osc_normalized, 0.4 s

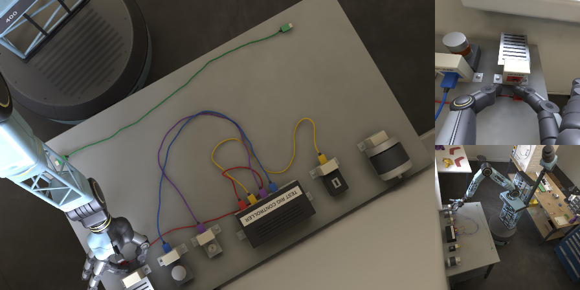R 792 -311 27, 65 -24 -72, -29 -96 6, 20, tips 0 -23 176, 30 125 157, 0 20 177, -30 124 157. Base. Camera 820 -11 1486, -6 6 -100, 72 70 0

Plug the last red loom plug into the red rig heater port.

[-0.114, 0.032, -0.007, 0.000, 0.000, 0.000, 0.73, 0.000, 0.000, 0.000, 0.000, 0.000, 0.000, 0.000, -0.003, 0.003, 0.000, 0.000, 0.000, 0.000, 0.000, 0.000]
